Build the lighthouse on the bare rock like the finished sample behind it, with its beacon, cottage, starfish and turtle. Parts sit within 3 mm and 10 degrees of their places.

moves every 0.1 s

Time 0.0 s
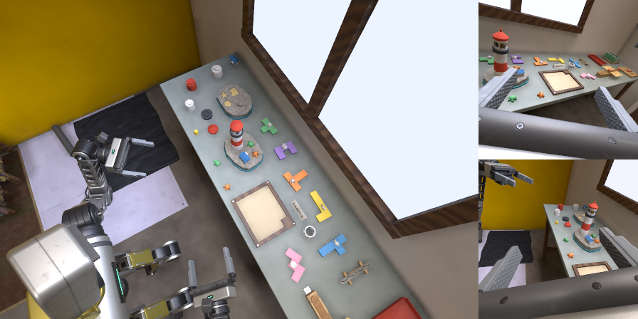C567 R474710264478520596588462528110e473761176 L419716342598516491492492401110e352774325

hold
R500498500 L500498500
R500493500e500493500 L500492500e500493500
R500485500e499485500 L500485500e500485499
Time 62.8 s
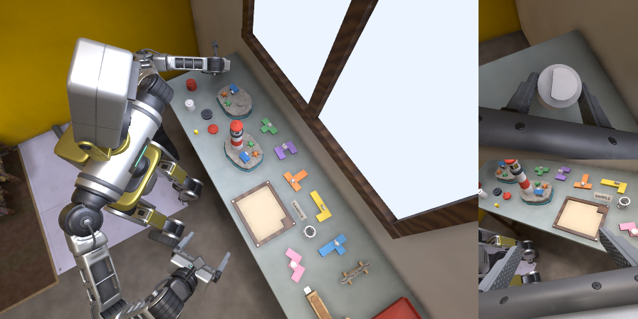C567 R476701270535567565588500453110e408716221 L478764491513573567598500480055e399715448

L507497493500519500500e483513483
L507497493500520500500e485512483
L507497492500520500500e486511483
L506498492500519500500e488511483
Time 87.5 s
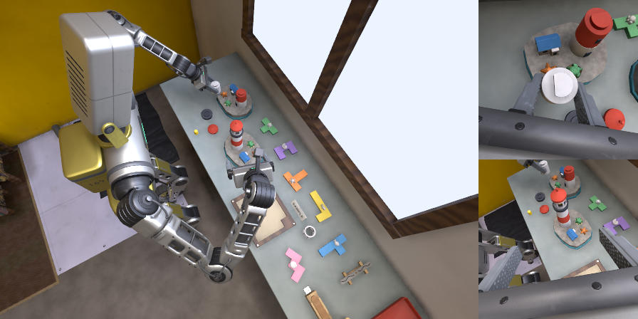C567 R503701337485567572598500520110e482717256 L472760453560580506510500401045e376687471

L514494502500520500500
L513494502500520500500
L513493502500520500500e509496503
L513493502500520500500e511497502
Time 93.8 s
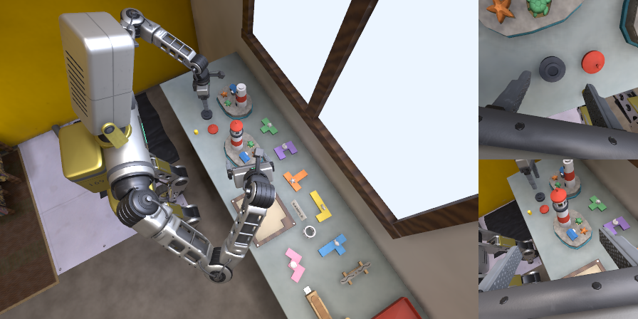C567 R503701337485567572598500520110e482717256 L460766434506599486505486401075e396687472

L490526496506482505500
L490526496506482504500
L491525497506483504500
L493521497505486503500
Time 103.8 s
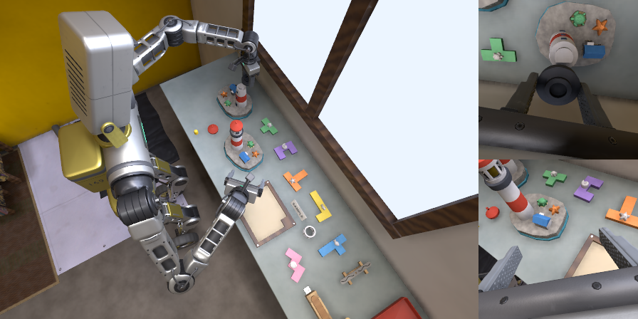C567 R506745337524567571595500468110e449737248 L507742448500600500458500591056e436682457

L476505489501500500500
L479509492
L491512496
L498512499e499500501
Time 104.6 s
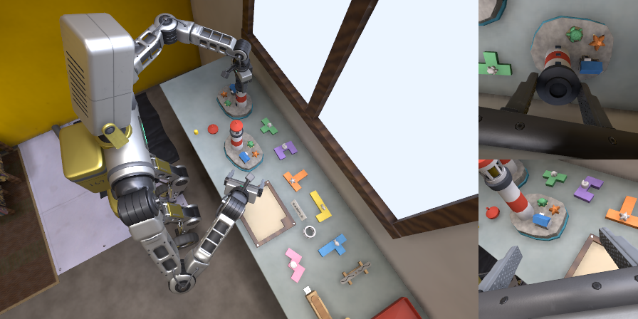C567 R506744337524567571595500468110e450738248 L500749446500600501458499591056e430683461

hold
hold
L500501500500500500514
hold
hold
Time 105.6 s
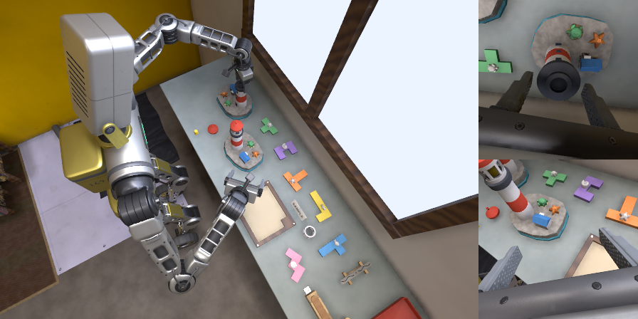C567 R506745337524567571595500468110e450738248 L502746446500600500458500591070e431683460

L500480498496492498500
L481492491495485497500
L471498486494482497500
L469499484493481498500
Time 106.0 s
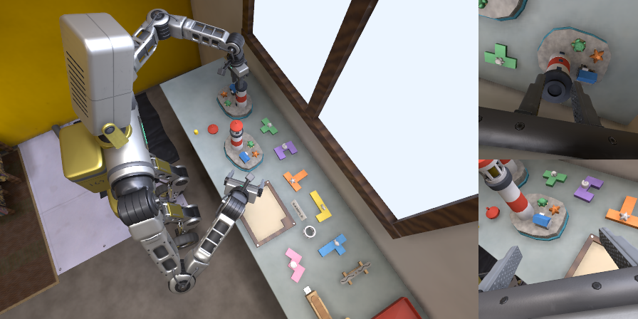C567 R506744337524567571595500468110e450738248 L494742442505600493440509579037e424681464

L469500484493481498500
L468500485493482498500
R500500500499500500500 L468500485492482499500
L469500484492482500500
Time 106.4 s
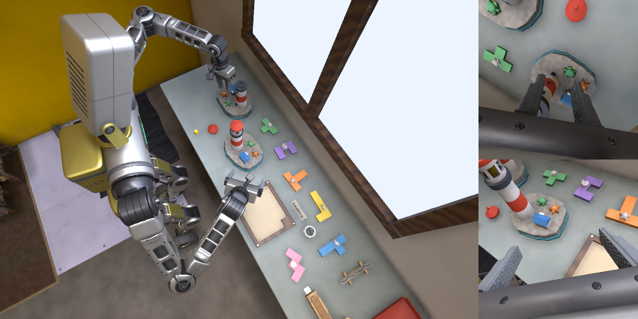C567 R506745337524567570595500468110e450738248 L481742436510598484421518559037e409683470

L469500484492482500500
L469500484492482500500
L469500485491482500500
L470501485491483501500
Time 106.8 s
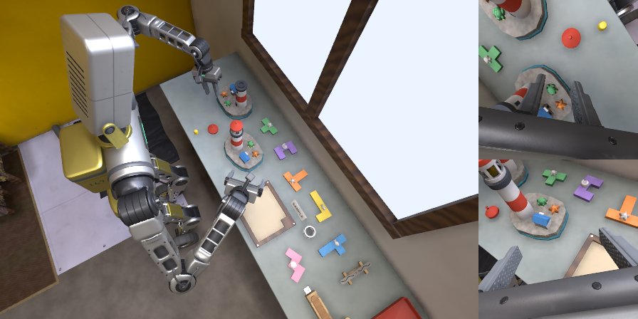C567 R506745337524567570595500468110e450738248 L467742429516596476409524533037e395684472

L472504486491483501500
L474510487491483501500
L478517489491483502500
L481523490490483503500
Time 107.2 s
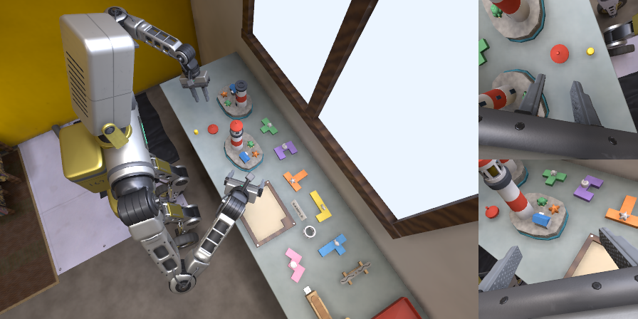C567 R506745337524567570595500468110e450738248 L457747424521593468403524506037e382685472

L484527491490483503500
L485529492490483502500
L484530491490484503500
L484530492489484503500
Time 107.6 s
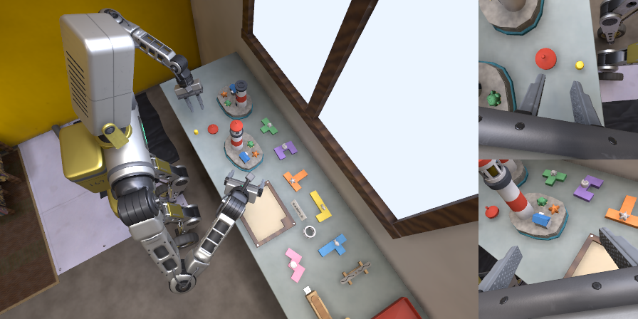C567 R506745337524567570595500468110e450738248 L450760420526588460404518479037e375686470

L485529492489484504500
L485529492489484504500
L485529492489485504500
L485528493490485504500
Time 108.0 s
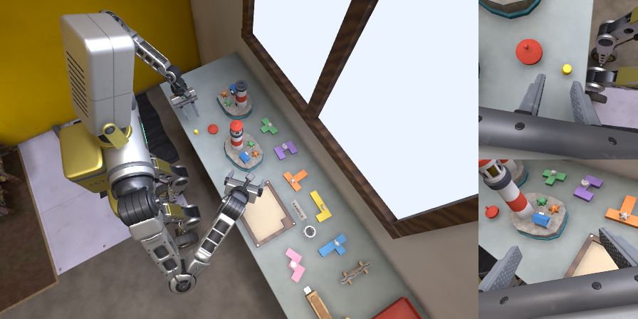C567 R506745337524567570595500468110e450738248 L444772417531583453411507455037e373687470

L488523494491488504500
L491517495493491503500
L495509497
L498503499499499501500
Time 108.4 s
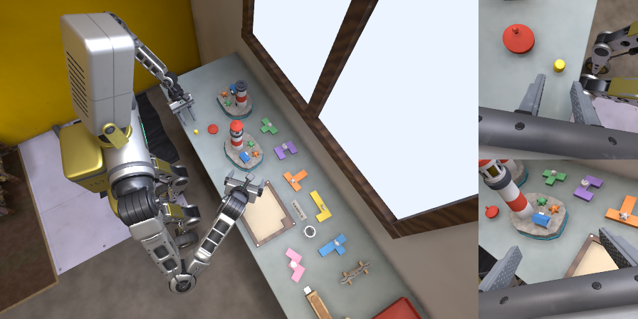C567 R506745337524567570595500468110e450738248 L441778415533580450417500445037e373689470

hold
hold
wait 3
L500499500
hold
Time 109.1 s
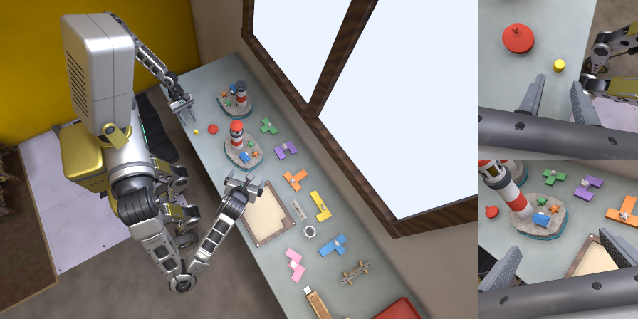C567 R506745337524567570595500468110e450738248 L441778415533580450416500445037e373689470

hold
hold
L505505492e513504502
L510510485e521508504
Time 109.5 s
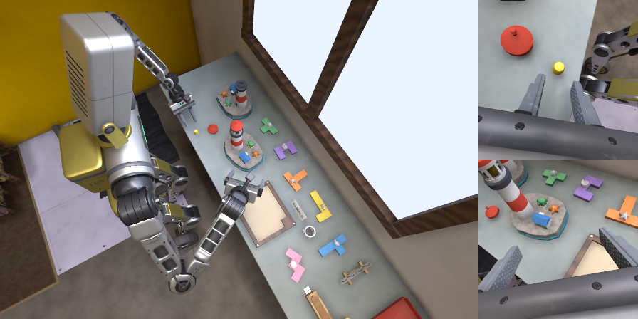C567 R506744337524567570595500468110e450737248 L442779413533580450416500445037e375689470

L512513483e526512503
R500500500 L510514484
L508512488
L505509492
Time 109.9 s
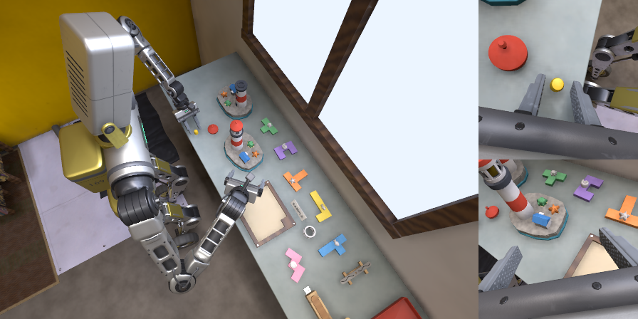C567 R506744337524567570595500468110e450737248 L446785407533580450416500445037e385695471

hold
L501501499
hold
L500500500500500500477
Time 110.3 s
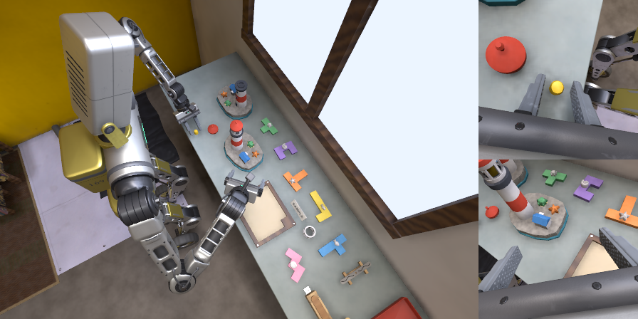C567 R506744337524567570595500468110e450737248 L446785407533580450416500445034e386696471

hold
hold
hold
L500500500500500500493
L500500500500500500504
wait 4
L500485501
L502469502500498500500
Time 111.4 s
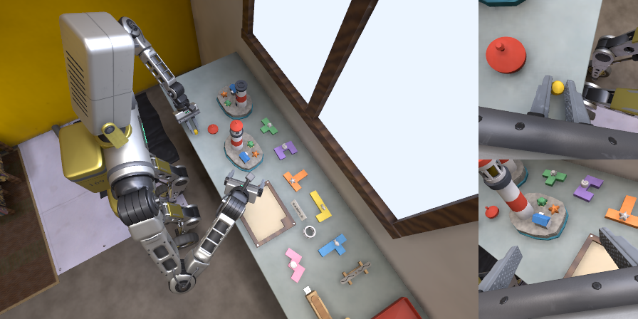C567 R506745337524567570595500468110e450737248 L446783407533580450416500445019e385695471

L509462508500493500500
L517464515500487500500
L523469520500483500500
L526473522500481500500
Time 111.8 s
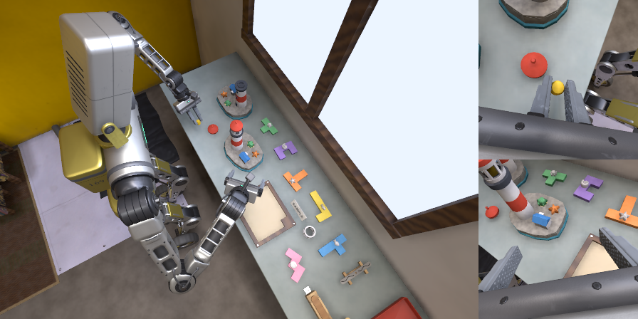C567 R506744337524567570595500468110e450737248 L453768412541580456427500432019e377689471

L527475524500480500500
L526476524500480500500
L526476524500480499500
L526476524500481499500
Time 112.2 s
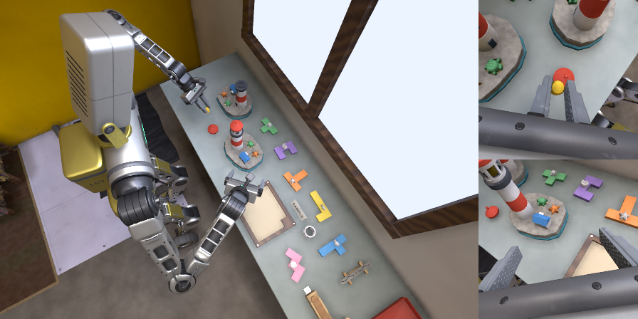C567 R506744337524567570595500468110e450737248 L464757422552580470450500414019e376687471

L525476524500481500500
L525476524500480500500
L525476525500480500500
L525476525500480500500
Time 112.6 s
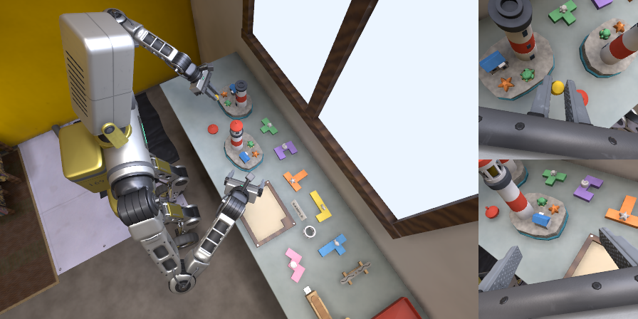C567 R506744337524567570595500468110e450737248 L475747433558580486476500403019e379686471

L525476524500480500500
L524476523500481500500e519494503
L519480519500484500500e516493502
L514485515500488500500e512497501
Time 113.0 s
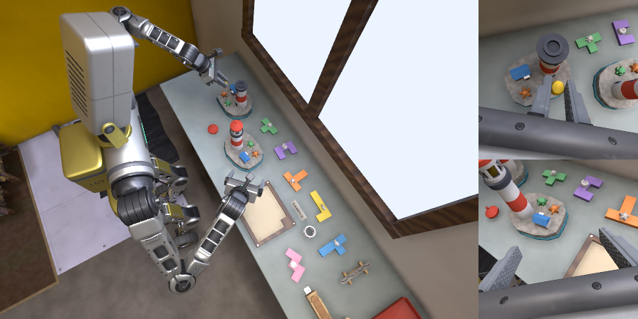C567 R506744337524567570595500468110e450737248 L485737442560580502503499400019e387684472

L507493508500493500500
hold
L501499500
hold
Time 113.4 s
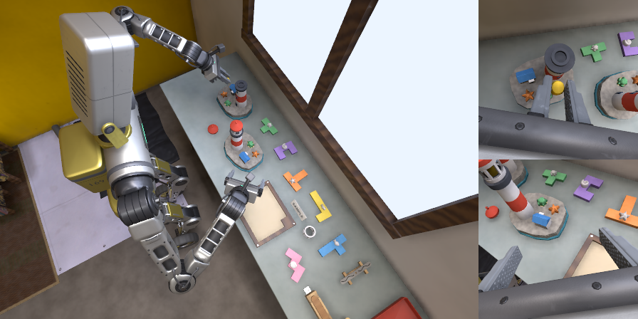C567 R506744337524567570595500468110e450737248 L486735444560580505510499400019e389684472

L502500500
L512502501
L524503503
L532503503
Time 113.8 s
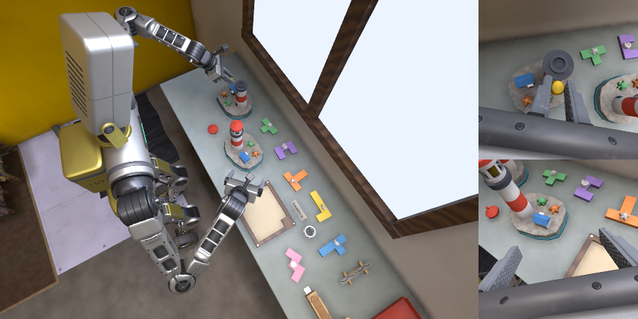C567 R506744337524567570595500468110e450737248 L492736445560580505509499400019e394685472

L533504503
L522508502
L510512501
L502510501
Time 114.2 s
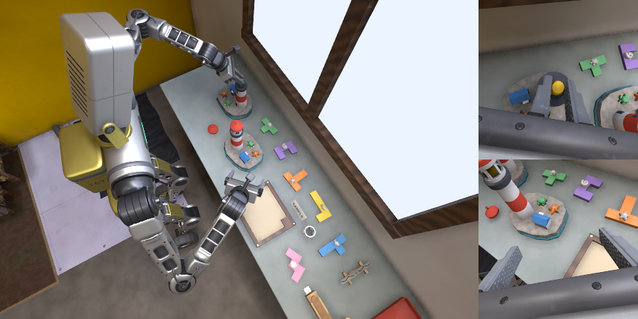C567 R506744337524567570595500468110e450737248 L501739446560580505509499400019e403687471

L500507500
L500505500
L500505500
hold
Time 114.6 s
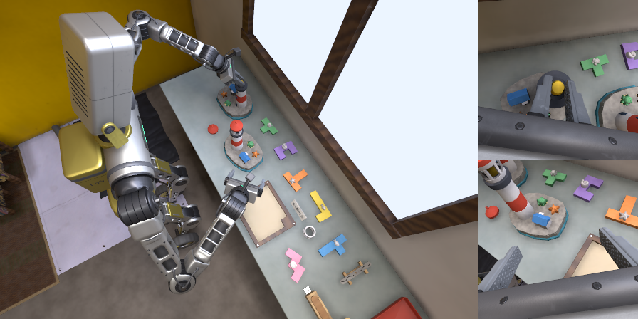C567 R506744337524567570595500468110e450737248 L502742446560580505509499400019e403688471

hold
hold
L500500500500500500514
hold
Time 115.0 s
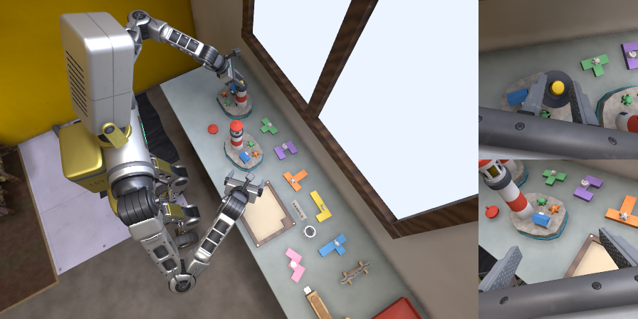C567 R506744337524567570595500468110e450737248 L501742446560580505509499400033e403688471

hold
L500500500
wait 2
R511506491500503500460 L492490499
R522512481499507500460 L484482500
R531516473499510501471 L476486510501501498500
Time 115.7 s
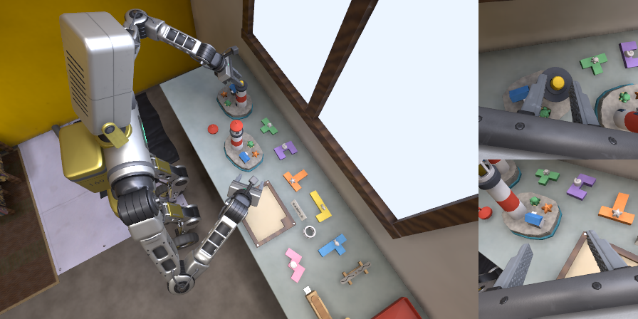C567 R511747333527567569593500464070e449737247 L498738446560580505509499400033e399687471

R536518469499511501500 L470497521501501496500
R538520467498512501500e497501500 L467505529500501495500
R538520467498513500500 L467508531500501495500
R538520467498513500500 L468510532500502494500
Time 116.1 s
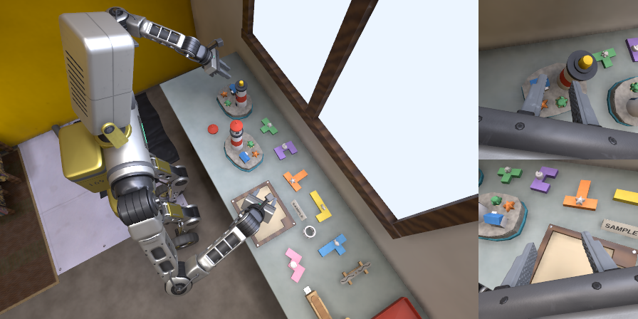C567 R526755319537569562585500448064e448736247 L485739457565575505508500400033e380685471

R538520467499512501500 L468510532501502494500
R538520466499512501500 L468510533501501494500
R538519466498513501500 L469510531500501494500
R538519467498513501500 L474508526500501496500
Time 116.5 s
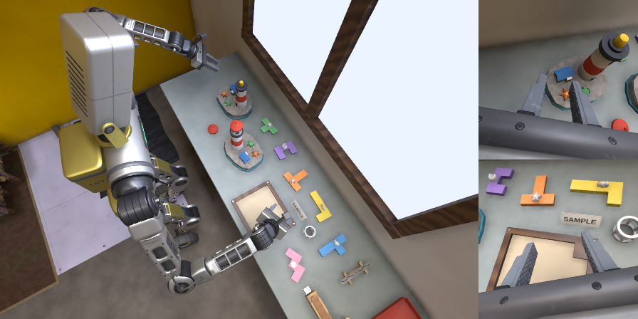C567 R542764304546571553575501434064e451736248 L472743470572569504506500400033e364681467

R538519467498513501500 L482505519501501497500
R538520466499513501500 L491503510
R536520467499512501500e517501513
R530516473499510500500
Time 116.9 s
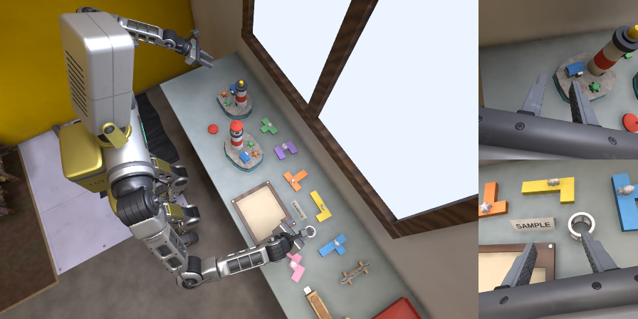C567 R558772290554573543561501421064e458736252 L467744475574567504505500400033e360680465

R522512481499507500500
R511506490499504500500
R503502496
hold
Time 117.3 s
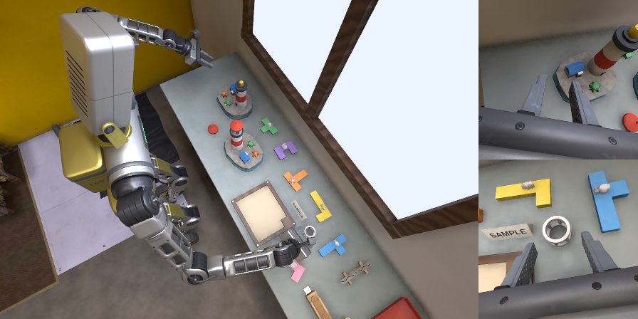C567 R564775285556573538556500417064e461736254 L467744475574567504505500400033e360680466

hold
R506508505500499500500
R511517510500498500500
R514522513
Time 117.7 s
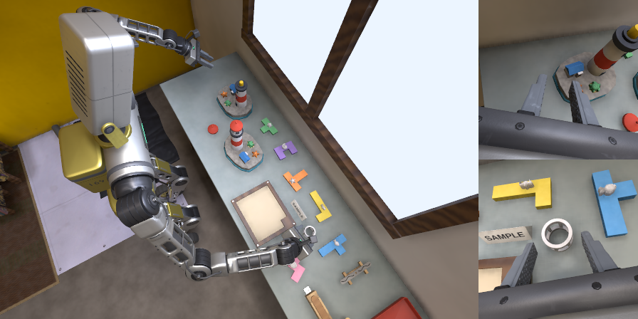C567 R567780287556573539557500418064e464736257 L467744475574567504505500400033e360680466

R514520510
R511517508
R507512505
R503507503
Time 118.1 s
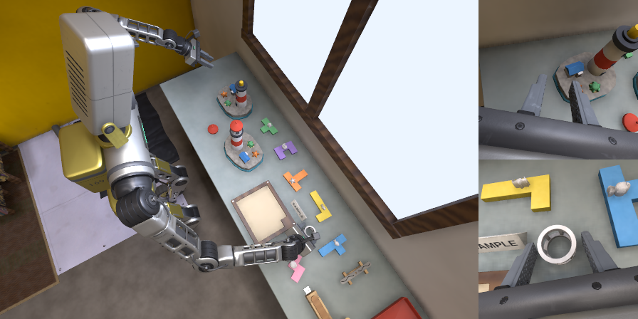C567 R571786290556573539557500418064e469736263 L467744475574567504505500400033e360680466

hold
hold
R500500500500500500478
hold
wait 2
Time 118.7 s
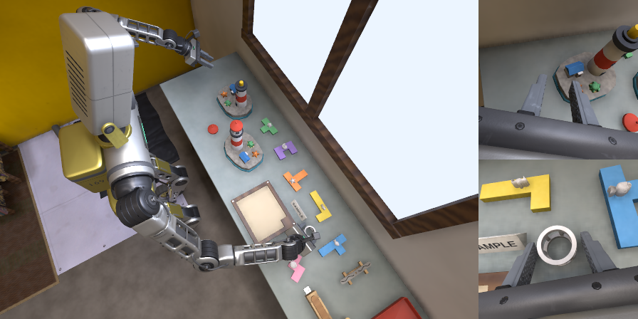C567 R571787290556573539557500418048e469736264 L467744475574567504505500400033e360680466

hold
hold
hold
R500500500500500500492
hold
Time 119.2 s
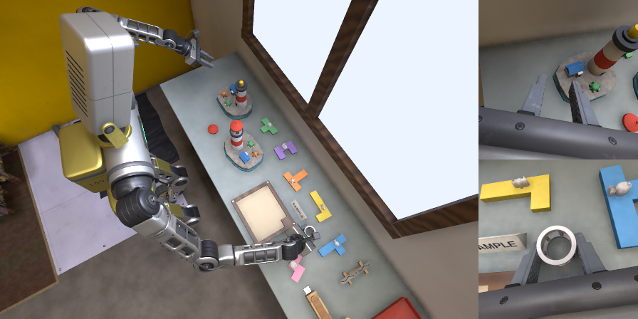C567 R571787290556573539557500418046e469736264 L467744475574567504505500400033e360680466

hold
R500485500
R499469501500499500500
R495458508500498500500e498496489
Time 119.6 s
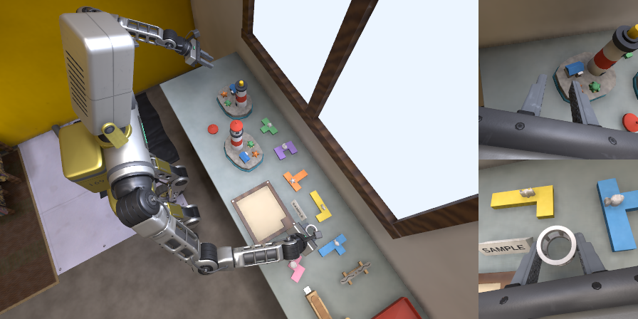C567 R571778291556573539558500419046e469735261 L467744475574567504505500400033e360680466

R490456518500496500500e498497492
R487455526500494500500
R485456531500492500500
R483457533500492500500
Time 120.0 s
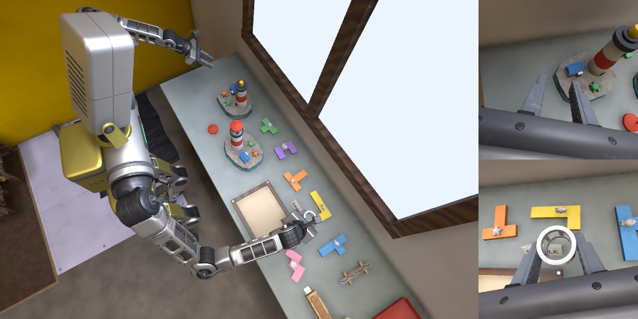C567 R565759302552573544565499424046e469733258 L467744475574567504505500400033e360680466

R483456533500492501500
R484456533500492501500
R484457533501492500500e513494508
R483457533501492500500
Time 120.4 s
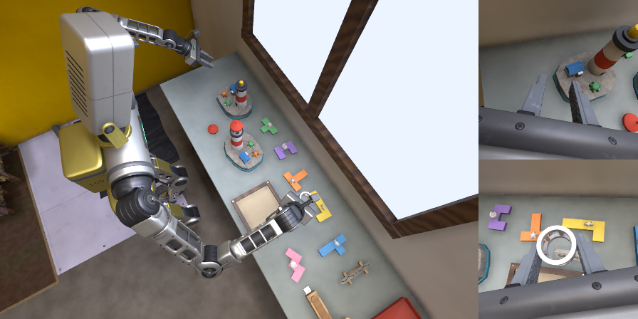C567 R558741316546573550573500432046e473730259 L467744475574567504505500400033e360680466

R483457534500492500500
R482459535500492500500
R481462536500492500500
R479468540500492500500
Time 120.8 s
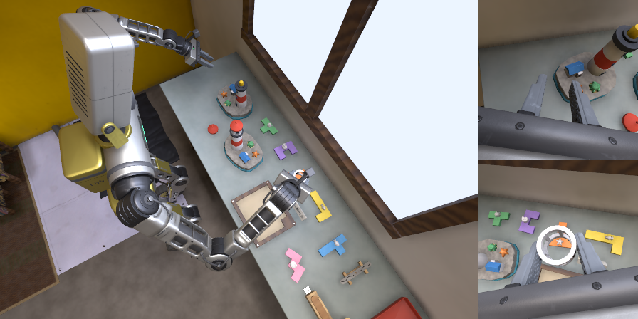C567 R550723331541573554581499441046e481726265 L467744475574567504505500400033e360680466

R477476545501492500500e515496527
R476486549501492500500e511500530
R475493550500492500500e509501530 Le498503499
R474498550500492500500e507501530
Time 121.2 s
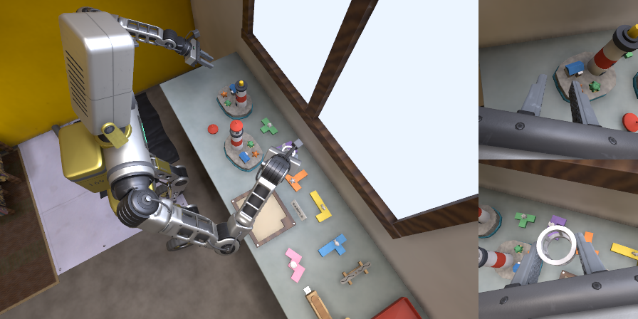C567 R540718352534573559587500451046e486725276 L467744475574567504505500400033e360680465

R473500551500492500500e505502531
R473500551500492500500e504501532
R474500550501492500500e504499533
R474501550501492501500e502499533
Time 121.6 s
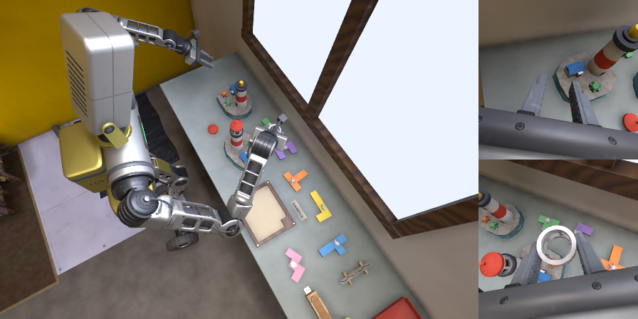C567 R529718374526573563592500461046e488725290 L467745475574567504505500400033e359681465

R474502550500492500500e500498535
R474504551500493500500
R474507550500493500500
R474510549501492500500
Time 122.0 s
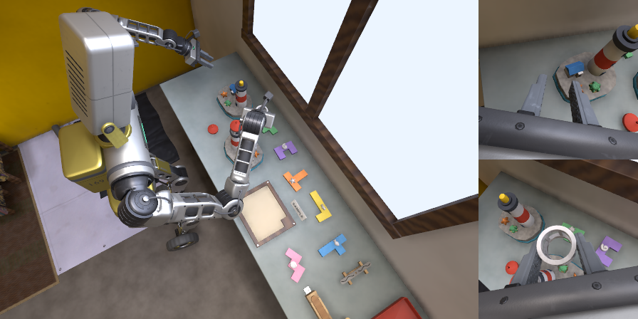C567 R518720396519574565596500472046e488724305 L467744475574567504505500400033e359681465

R474512548501492500500
R475514548500493500500e490499533
R475515548500493500500e488499534
R475516548500492500500e487497533
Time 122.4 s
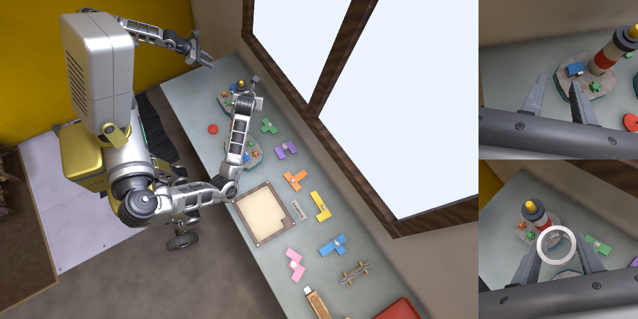C567 R507727417511574567599500483046e484723319 L467744475574567504505500400033e359681465

R475515546501492500500
R479512539501494500500
R484509529500496500500e498488516
R492505516500497499500e502490507
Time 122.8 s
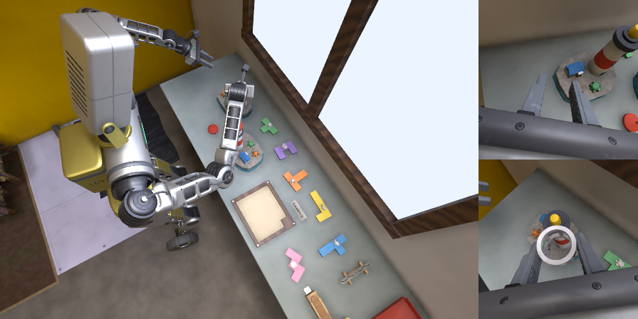C567 R499731432506574567600500491046e480720330 L467744475574567504505500400033e359681465

Re502496501
hold
hold
hold
hold
